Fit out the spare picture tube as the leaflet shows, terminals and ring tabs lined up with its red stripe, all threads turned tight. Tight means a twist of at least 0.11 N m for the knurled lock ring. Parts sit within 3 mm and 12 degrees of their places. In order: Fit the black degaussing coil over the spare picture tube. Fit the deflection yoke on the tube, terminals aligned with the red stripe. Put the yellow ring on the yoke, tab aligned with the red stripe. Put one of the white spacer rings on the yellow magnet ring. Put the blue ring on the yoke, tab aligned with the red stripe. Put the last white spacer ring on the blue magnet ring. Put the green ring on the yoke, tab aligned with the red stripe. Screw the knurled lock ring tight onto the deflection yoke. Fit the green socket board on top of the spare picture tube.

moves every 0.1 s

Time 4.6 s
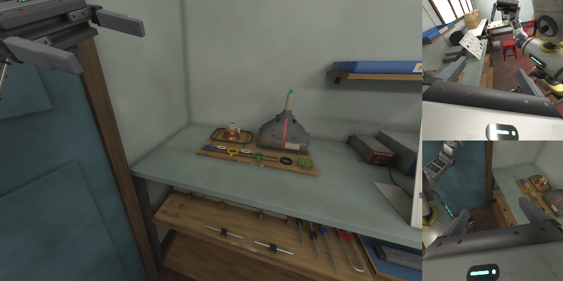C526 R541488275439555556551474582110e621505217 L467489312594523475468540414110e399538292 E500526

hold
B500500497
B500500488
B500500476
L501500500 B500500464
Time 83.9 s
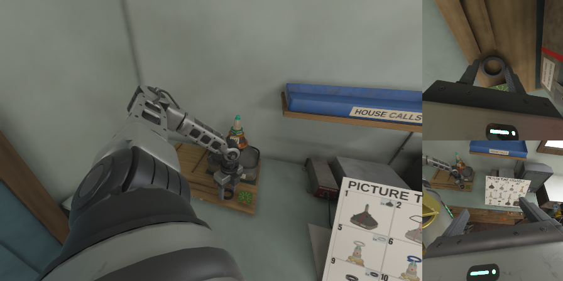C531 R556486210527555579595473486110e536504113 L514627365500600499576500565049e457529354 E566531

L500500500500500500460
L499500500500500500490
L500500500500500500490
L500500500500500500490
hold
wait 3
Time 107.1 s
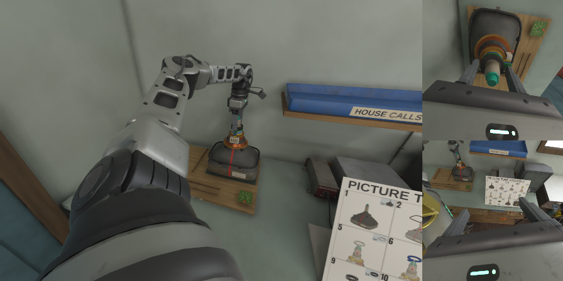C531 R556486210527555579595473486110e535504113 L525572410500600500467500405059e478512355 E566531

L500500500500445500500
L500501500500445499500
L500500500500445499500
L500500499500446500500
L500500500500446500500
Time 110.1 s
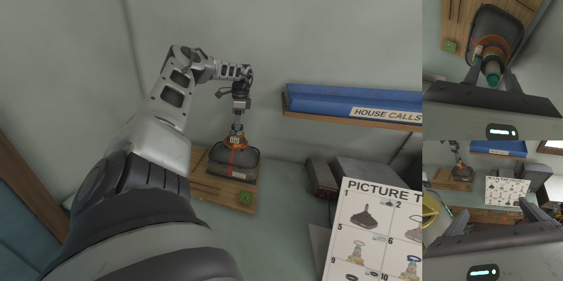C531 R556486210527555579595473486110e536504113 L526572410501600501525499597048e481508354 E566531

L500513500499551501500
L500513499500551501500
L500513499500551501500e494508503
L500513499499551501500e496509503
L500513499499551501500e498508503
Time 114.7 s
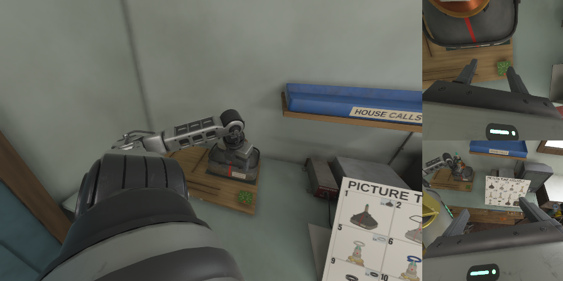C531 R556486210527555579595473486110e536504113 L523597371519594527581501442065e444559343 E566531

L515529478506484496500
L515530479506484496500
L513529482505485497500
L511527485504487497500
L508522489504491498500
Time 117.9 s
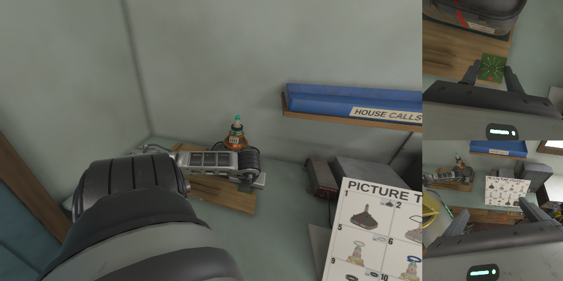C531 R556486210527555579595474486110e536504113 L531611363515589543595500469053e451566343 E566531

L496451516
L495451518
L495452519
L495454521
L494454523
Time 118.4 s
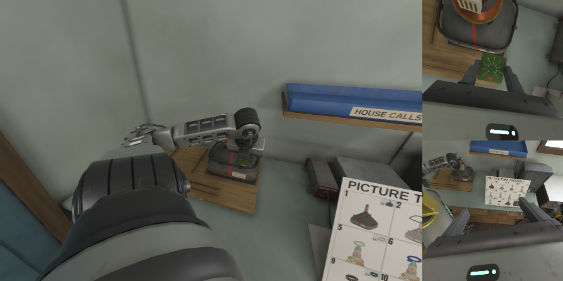C531 R556486210527555579595474486110e536504113 L529585372515589543595499469053e451554348 E566531

L493455525500501500500
L493456527
L493458529
L492460531
L491465532
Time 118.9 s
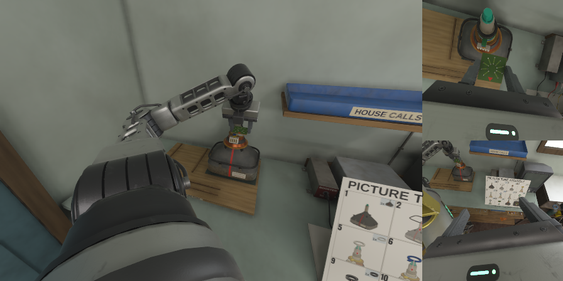C531 R556486210527555579595474486110e536504113 L524561387515589543595499467053e452542352 E566531

L492471531
L493482525
L495490517
L498496509
hold
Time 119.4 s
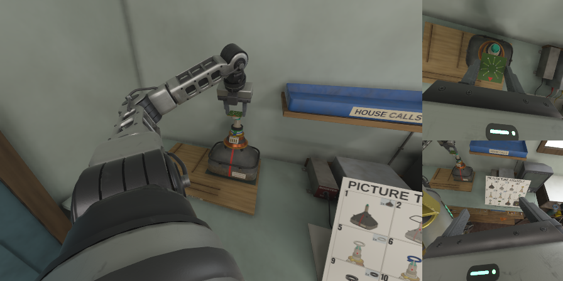C531 R556486210527555579595473486110e536504113 L521552399515589543595499468053e452533352 E566531

hold
hold
hold
L503501508
L507501517
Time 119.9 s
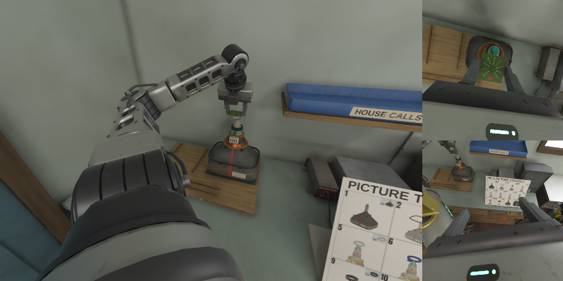C531 R556486210527555579595473486110e536504113 L522553401515589543595499468053e451531352 E566531

L508500522
L509501522
L508503518
L506505513501500500500
L503507507
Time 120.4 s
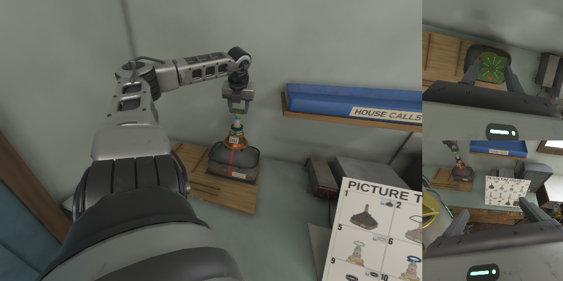C531 R556486210527555579595473486110e536504113 L526554410515589543595500468053e455515352 E566531

L501508502
L500509500
L500509500
hold
L500502500
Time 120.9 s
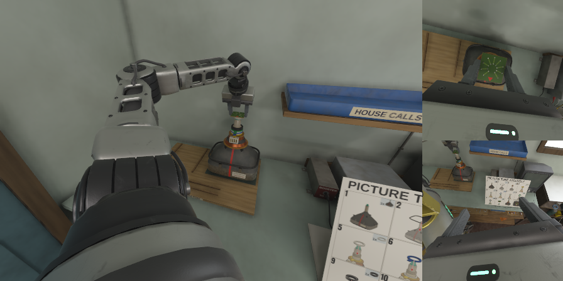C531 R556486210527555579595473486110e536504113 L526558411515589543595500468053e455516352 E566531

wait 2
L500504500
L500507500
L500510500
L500512500
L500515500
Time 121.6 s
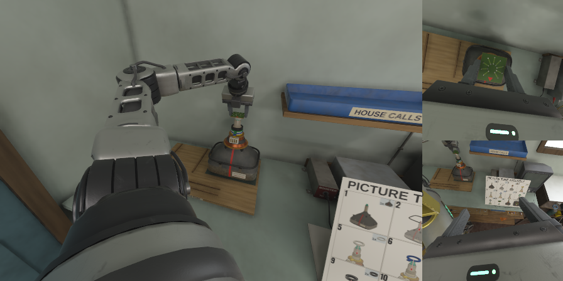C531 R556486210527555579595473486110e536504113 L526558411515588545595500468053e455517353 E566531

L500517500
hold
L500517500
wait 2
L500513500
L500509500
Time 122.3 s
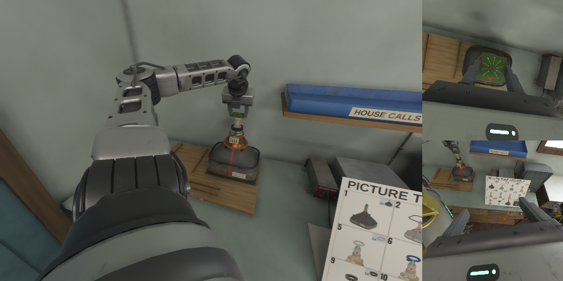C531 R556486210527555579595473486110e536504113 L526558411516588545595500468053e455518353 E566531

L500505500
L501501499
L501499499
L501498499
L500497500
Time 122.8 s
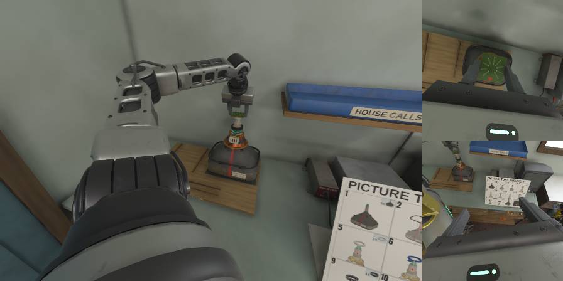C531 R556486210527555579595473486110e536504113 L526558411515589544595500468053e455517352 E566531

hold
hold
hold
L500500500500500500500
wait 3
L500500500500500500516
hold
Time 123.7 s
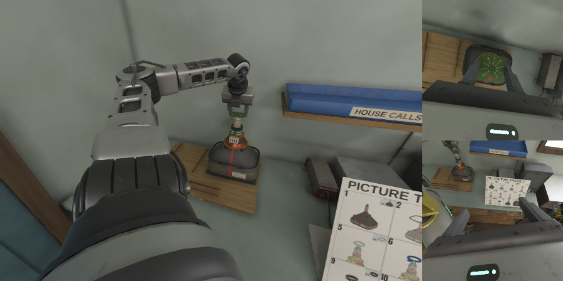C531 R556486210527555579595474486110e536504113 L526558411515589543595499468054e455517352 E566531

hold
hold
L500496500
L500487499
L499477496
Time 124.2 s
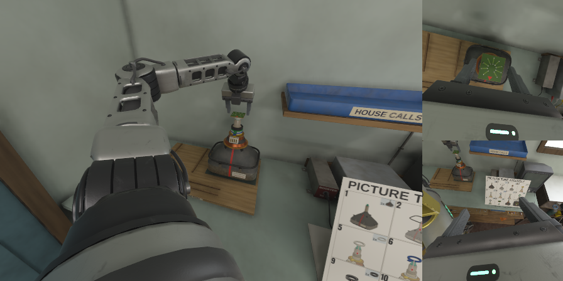C531 R556486210527555579595474486110e536504113 L526554410515589544595499468069e455516352 E566531

L496472490
L492471482
L489474472
L487477466
L487479467
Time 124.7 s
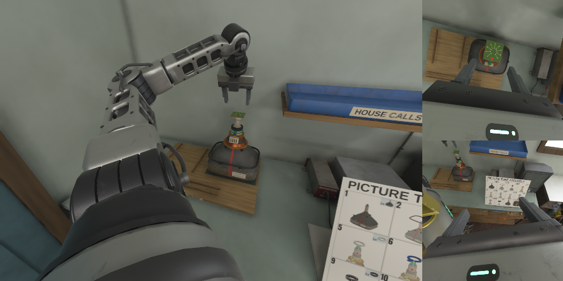C531 R556486210527555579595474486110e536504113 L522541399516589544595499468069e451519351 E566531

L489482472499500501500
L492488480
L495493487
L497497494
hold
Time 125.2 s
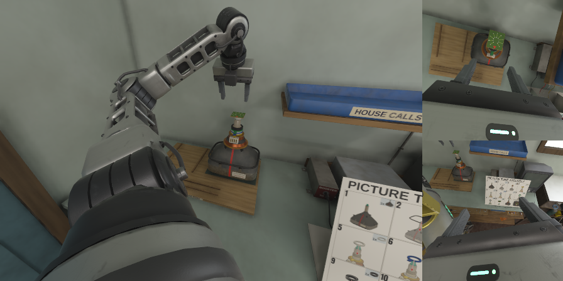C531 R556486210527555579595474486110e536504113 L518535389515589543595500467069e450524351 E566531

hold
hold
hold
hold
hold
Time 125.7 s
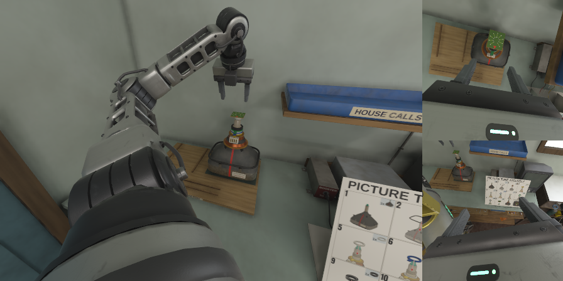C531 R556486210527555579595473486110e536504113 L518535389515589543595500467069e450524351 E566531

hold
hold
hold
hold
hold
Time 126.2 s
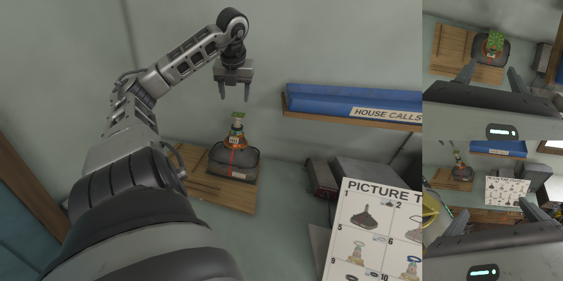C531 R556486210527555579595473486110e536504113 L518535389515589543595500468069e450524351 E566531

done
